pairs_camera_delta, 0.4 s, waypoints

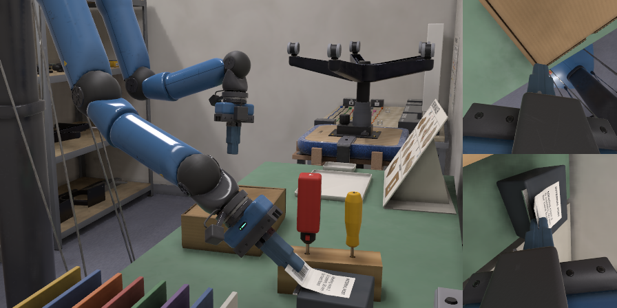R 106 188 928, 73 67 -12, 60 -71 -38, 0. L 3 -11 1459, -5 100 5, -88 -2 -48, 0. Base. Camera 486, 0 -98 -22

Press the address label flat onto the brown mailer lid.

R: position x=-18 y=-61 z=-7 rotation rx=+0.0 ry=+0.0 rz=+0.4 grip=-1 | L: position x=+0 y=+0 z=+0 rotation rx=+0.0 ry=-0.1 rz=-0.1 grip=+1 | base forward=+0 left=+0 turn_left=+0.0
